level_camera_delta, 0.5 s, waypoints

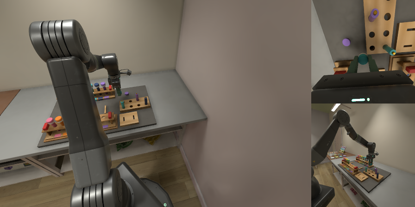R -242 553 645, 0 100 0, 23 0 -97, 28. Base. Camera 654, 0 71 70, 100 0 0

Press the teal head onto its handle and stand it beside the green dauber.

R533473419500499500490 B500500500
